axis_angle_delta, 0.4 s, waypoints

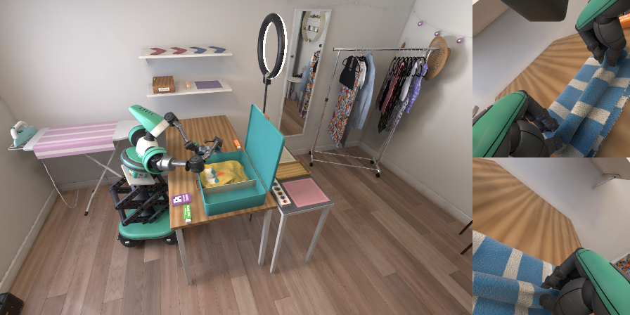R 653 -111 834, 12 23 -97, 47 84 26, 2, tips 16 33 124, 22 51 126, 3 50 127, -13 47 122, -27 49 109. L 483 -75 830, 16 20 -97, -60 -75 -26, 1, tips 15 -33 124, 22 -50 126, 5 -49 126, -13 -47 122, -28 -49 110. Base. Camera -153 -1556 1895, 47 67 -58, 82 -57 2

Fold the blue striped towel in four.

right position: 0.0 -0.4 -0.1; rotation: -0.86 0.25 -0.44 1.1; gripper: 0.0; thumb: 0.0 0.5 -0.2; index: 0.0 0.9 0.1; middle: 0.1 1.3 -0.1; ring: -0.1 2.1 0.2; little: -0.3 1.8 0.2
left position: -0.1 -0.3 -0.1; rotation: -0.66 0.69 -0.30 1.6; gripper: 0.0; thumb: 0.1 -0.4 -0.2; index: -0.1 -0.8 0.0; middle: -0.1 -1.4 -0.1; ring: -0.1 -1.7 0.1; little: -0.2 -1.6 0.1
base: 0.0 0.0 0.0
